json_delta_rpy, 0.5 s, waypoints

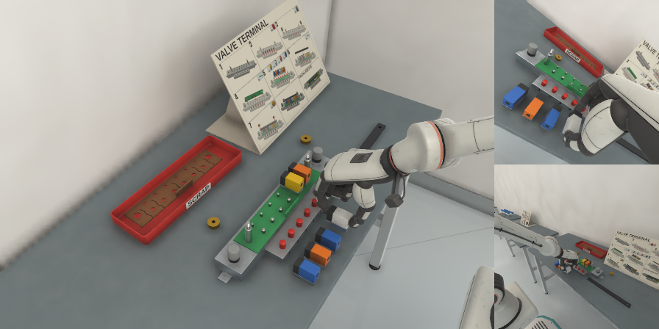R 486 -52 889, 1 0 -100, 100 -7 1, 27, tips 21 32 176, 22 99 178, 9 62 96, -14 57 86, -30 57 77. Base. Camera 306 631 1695, 38 -61 -69, -86 -51 -1

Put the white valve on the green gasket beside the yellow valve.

{"arm": {"position": {"x": 83.8, "y": -3.0, "z": 35.7}, "rotation": {"roll": 0.0, "pitch": 0.2, "yaw": 0.0}, "grip": 0.09, "thumb": {"thumb_x": 1.9, "thumb_y": 23.5, "thumb_z": -5.8}, "index": {"index_x": 2.7, "index_y": -23.1, "index_z": -6.0}, "middle": {"middle_x": 0.0, "middle_y": 1.7, "middle_z": -6.3}, "ring": {"ring_x": -0.7, "ring_y": 2.3, "ring_z": -6.1}, "little": {"little_x": -0.6, "little_y": 2.1, "little_z": -5.0}}}
